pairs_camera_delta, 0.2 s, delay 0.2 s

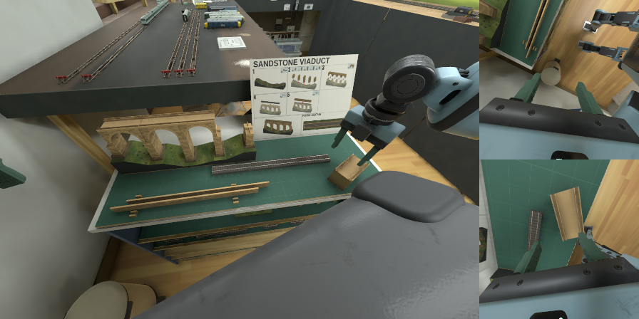R 318 -21 466, -2 64 77, 58 64 -51, 73. L -253 49 161, -1 65 76, 43 69 -58, 70. Base. Head -26 50. Camera 473, 0 -64 -77

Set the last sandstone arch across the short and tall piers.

R: position x=+39 y=+20 z=+11 rotation rx=+0.2 ry=-0.6 rz=-0.8 | L: position x=+0 y=+0 z=+0 | base forward=+0 left=+0 turn_left=+0.0 | head pan=+0.1 tilt=+0.0
